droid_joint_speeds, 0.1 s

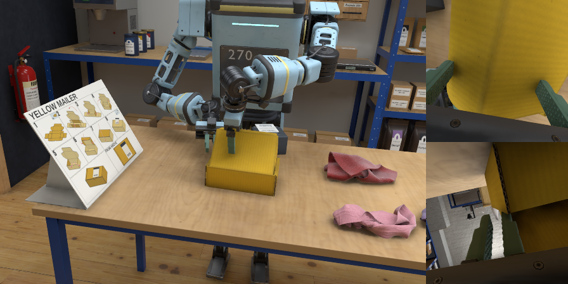R joints 22 30 -57 117 -43 -55 71, 434 -97 83, 94 17 -31, -18 98 0, 14. L joints 92 1 -88 60 95 -96 -34, 465 -14 143, -35 1 -94, 93 -5 -35, 108. Torso joints 485. Base. Camera 1558 99 571, -91 -15 -38, -18 98 3

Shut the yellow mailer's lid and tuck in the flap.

[0.00, 0.00, 0.00, 0.00, 0.00, 0.00, 0.00, 0.87, 0.00, 0.00, 0.00, -0.01, 0.00, 0.00, 0.00, 0.02, -0.001, 0.000, 0.000, 0.00]
